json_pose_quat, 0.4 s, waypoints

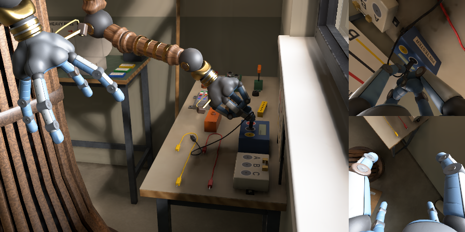R 477 -227 1179, 28 21 -94, 49 -87 -5, 195, tips 0 -110 179, 109 0 179, 0 109 179, -109 0 179. L 633 393 950, 69 20 -69, -62 -31 -72, 0, tips 0 -21 145, 10 -8 177, 0 23 109, -9 -8 177. Camera 1108 -756 1507, -52 75 -40, 83 55 -4
{"right": {"position": [0.477, -0.227, 1.179], "rotation": [0.070, -0.953, -0.245, -0.162], "gripper": 0.195, "thumb": [0.000, -0.110, 0.179], "index": [0.109, 0.000, 0.179], "middle": [0.000, 0.109, 0.179], "ring": [-0.109, 0.000, 0.179]}, "left": {"position": [0.633, 0.393, 0.950], "rotation": [0.300, -0.768, 0.505, -0.254], "gripper": 0.000, "thumb": [0.000, -0.021, 0.145], "index": [0.010, -0.008, 0.177], "middle": [0.000, 0.023, 0.109], "ring": [-0.009, -0.008, 0.177]}}

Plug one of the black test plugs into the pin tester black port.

{"right": {"position": [0.478, -0.227, 1.179], "rotation": [0.069, -0.954, -0.245, -0.161]}, "left": {"position": [0.631, 0.393, 0.934], "rotation": [0.294, -0.771, 0.507, -0.249], "thumb": [0.000, -0.034, 0.123], "index": [-0.005, 0.004, 0.168], "middle": [0.000, 0.026, 0.113], "ring": [0.007, 0.004, 0.167]}}
